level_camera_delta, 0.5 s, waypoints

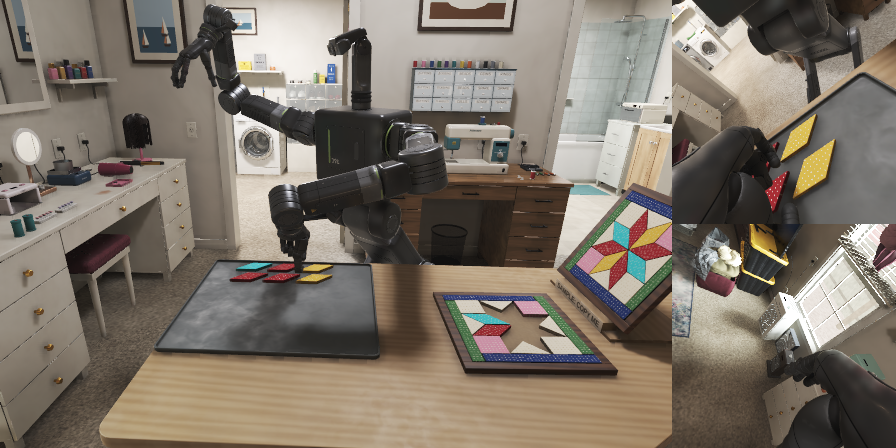R -437 41 1368, 0 100 0, -67 0 -74, 96, tips 15 -12 123, 21 106 124, 4 106 125, -13 107 122, -28 104 102. L -81 461 927, 1 100 0, -4 0 -100, 25, tips 16 -19 106, 16 -75 107, 6 -44 74, -10 -41 66, -21 -39 60. Base. Camera 514, 0 35 94, 100 -1 0

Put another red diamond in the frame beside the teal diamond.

R499500500500500500500 L436528526501501501501t500501500i500499501m500500500r500500500l501500500 B500500500
